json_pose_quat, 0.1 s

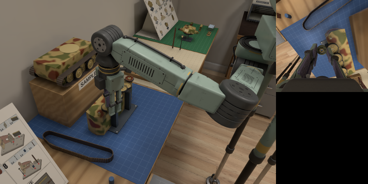R 680 265 151, -1 -1 -100, 81 -58 0, 29. Base. Camera 470 790 667, 17 -76 -63, -97 -26 4
{"arm": {"position": [0.680, 0.265, 0.151], "rotation": [0.001, 0.889, 0.457, -0.005], "gripper": 0.029}, "base": [0.000, 0.000, 0.000]}

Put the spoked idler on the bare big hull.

{"arm": {"position": [0.715, 0.274, 0.148], "rotation": [-0.001, 0.889, 0.458, 0.002], "gripper": 0.000}}
